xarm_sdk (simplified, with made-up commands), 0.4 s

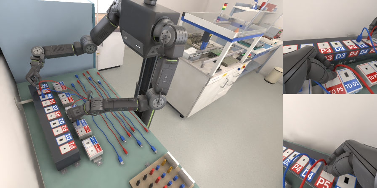R 578 -219 128, -20 72 -67, 98 16 -12, 0, tips 12 31 104, 14 46 105, 6 38 53, -8 36 48, -18 35 43. L 477 4 80, -4 -71 -70, -100 0 5, 0, tips 13 -29 104, 14 -45 105, 6 -37 53, -9 -36 47, -18 -35 43. Base. Camera 611 612 743, -56 -53 -64, -77 61 18
right.set_servo_cartesian([577.5, -218.8, 127.6, -169.7, -47.3, 91.7])
right.set_gripper_position(0)
right.move_thumb(11.9, 31.3, 104.2)
right.move_index(13.6, 46.3, 104.8)
right.move_middle(5.8, 37.8, 53.4)
right.move_ring(-8.2, 36.2, 47.5)
right.move_little(-18.2, 35.2, 43.2)
left.set_servo_cartesian([476.8, 3.5, 79.9, 176.2, -45.2, -87.5])
left.set_gripper_position(0)
left.move_thumb(12.6, -29.4, 104.4)
left.move_index(13.7, -44.7, 105.1)
left.move_middle(5.8, -37.5, 53.0)
left.move_ring(-8.9, -36.3, 47.3)
left.move_little(-17.9, -35.0, 42.9)
base.move(0.0, 0.0, 0.0)

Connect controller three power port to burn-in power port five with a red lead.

right.set_servo_cartesian([576.9, -217.9, 119.4, -169.4, -47.2, 91.5])
right.move_thumb(13.4, 45.6, 98.8)
right.move_index(15.6, 33.2, 99.9)
right.move_middle(5.8, 37.8, 52.9)
right.move_ring(-8.2, 36.7, 47.1)
right.move_little(-18.0, 35.3, 43.1)
left.set_servo_cartesian([475.7, 3.2, 71.2, 175.9, -45.3, -87.3])
left.move_thumb(14.2, -44.9, 98.9)
left.move_index(16.1, -31.0, 99.2)
left.move_middle(5.8, -37.6, 53.3)
left.move_ring(-9.1, -36.5, 47.0)
left.move_little(-17.5, -35.2, 43.7)
